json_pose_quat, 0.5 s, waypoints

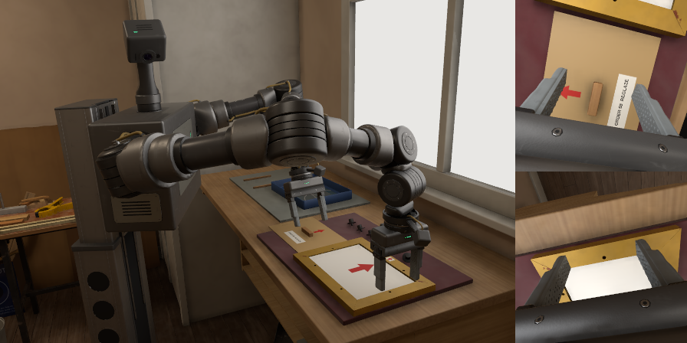R 630 -285 74, 0 -1 -100, -91 -42 0, 80. L 471 55 71, 16 -34 -92, -91 -42 0, 80. Base. Camera 394 -1080 556, -6 96 -28, 100 5 -5
{"right": {"position": [0.630, -0.285, 0.074], "rotation": [0.002, 0.843, -0.538, 0.002], "gripper": 0.080}, "left": {"position": [0.471, 0.055, 0.071], "rotation": [0.103, 0.827, -0.528, 0.165], "gripper": 0.080}, "base": [0.000, 0.000, 0.000]}

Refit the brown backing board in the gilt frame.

{"right": {"position": [0.629, -0.284, 0.074]}, "left": {"position": [0.461, 0.075, 0.072], "rotation": [0.130, 0.819, -0.518, 0.208]}}
